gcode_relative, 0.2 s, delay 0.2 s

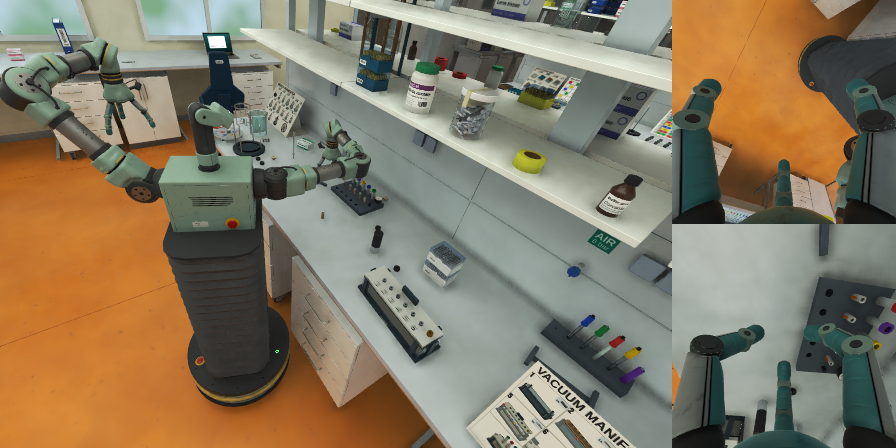R 439 -507 1079, 1 -3 -100, 4 -100 3, 52, tips 0 -34 146, 29 17 146, -29 17 147. L 318 320 1367, 0 0 -100, 0 -100 0, 142, tips 0 82 147, 71 -41 147, -71 -41 147. Base. Camera -922 -195 1903, 74 -21 -64, -18 -98 11

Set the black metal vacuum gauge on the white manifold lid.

T1 G91 G1 X-14.2 Y-53.6 Z-15.5 A-0.6 B-0.5 C-6.1 S52.4
T2 G91 G1 X0.2 Y-0.5 Z0.1
